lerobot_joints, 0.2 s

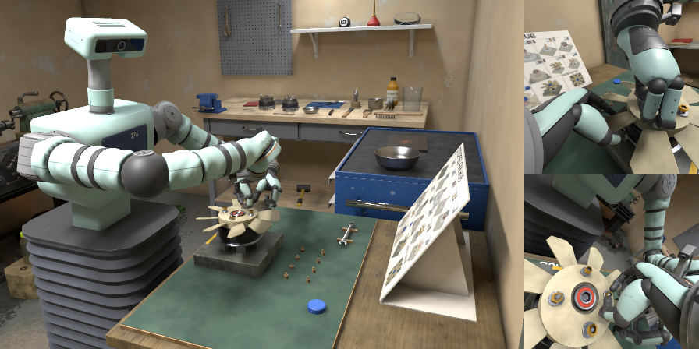R joints 93 31 -74 79 152 -92 -48, 433 39 136, 1 0 -100, -74 68 -1, 5, tips 14 27 90, 15 53 92, 5 36 62. L joints 38 42 -23 115 92 -78 63, 463 75 120, -26 -59 -76, -92 40 0, 20, tips 13 -17 105, 12 -62 106, 5 -36 62. Torso joints 245. Base. Camera 885 -912 583, -37 87 -32, 93 37 -4
{"right_j1.pos": 92.7, "right_j2.pos": 30.8, "right_j3.pos": -74.1, "right_j4.pos": 79.3, "right_j5.pos": 152.2, "right_j6.pos": -91.6, "right_j7.pos": -47.9, "right_grip.pos": 6, "right_thumb_x.pos": 14.4, "right_thumb_y.pos": 26.8, "right_thumb_z.pos": 90.3, "right_index_x.pos": 14.7, "right_index_y.pos": 52.8, "right_index_z.pos": 92.1, "right_middle_x.pos": 5.5, "right_middle_y.pos": 36.3, "right_middle_z.pos": 62.1, "left_j1.pos": 38.4, "left_j2.pos": 41.9, "left_j3.pos": -22.7, "left_j4.pos": 114.7, "left_j5.pos": 92.0, "left_j6.pos": -78.2, "left_j7.pos": 62.7, "left_grip.pos": 25, "left_thumb_x.pos": 12.8, "left_thumb_y.pos": -16.5, "left_thumb_z.pos": 104.7, "left_index_x.pos": 12.3, "left_index_y.pos": -61.5, "left_index_z.pos": 106.0, "left_middle_x.pos": 5.4, "left_middle_y.pos": -36.4, "left_middle_z.pos": 61.7, "t1.pos": 245.0, "forward.pos": 0.0, "left.pos": 0.0, "turn_left.pos": 0.0}

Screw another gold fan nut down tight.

{"right_j1.pos": 92.7, "right_j2.pos": 30.8, "right_j3.pos": -74.2, "right_j4.pos": 79.3, "right_j5.pos": 152.0, "right_j6.pos": -91.5, "right_j7.pos": -47.8, "right_grip.pos": 5, "right_thumb_x.pos": 14.5, "right_thumb_y.pos": 28.3, "right_thumb_z.pos": 90.3, "right_index_x.pos": 14.9, "right_index_y.pos": 50.2, "right_index_z.pos": 91.6, "right_middle_x.pos": 5.4, "right_middle_y.pos": 36.4, "right_middle_z.pos": 62.4, "left_j1.pos": 38.4, "left_j2.pos": 41.9, "left_j3.pos": -22.7, "left_j4.pos": 114.7, "left_j5.pos": 92.1, "left_j6.pos": -78.2, "left_j7.pos": 62.7, "left_grip.pos": 22, "left_thumb_x.pos": 12.8, "left_thumb_y.pos": -17.5, "left_thumb_z.pos": 104.7, "left_index_x.pos": 12.4, "left_index_y.pos": -59.5, "left_index_z.pos": 105.8, "left_middle_x.pos": 5.3, "left_middle_y.pos": -36.5, "left_middle_z.pos": 61.1, "t1.pos": 245.0, "forward.pos": 0.0, "left.pos": 0.0, "turn_left.pos": 0.0}
